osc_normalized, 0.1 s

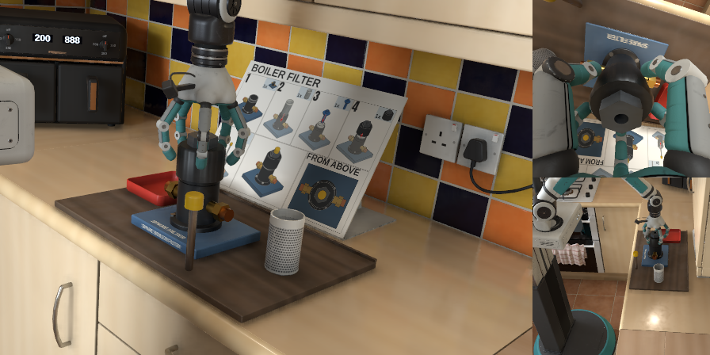R 576 207 165, 0 0 -100, 57 82 0, 89, tips 0 -53 146, 50 -16 147, 31 42 146, -31 42 146, -50 -16 147. Base. Camera -62 -680 477, 63 71 -30, 76 -64 11

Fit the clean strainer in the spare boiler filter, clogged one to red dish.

[0.000, -0.003, 0.000, -0.001, 0.000, -0.312, -0.13, 0.000, 0.000, 0.000, 0.000, 0.000, 0.000, 0.000, 0.000, 0.000, 0.000, 0.000, 0.000, 0.000, 0.000, 0.000, 0.000, 0.000, 0.000]
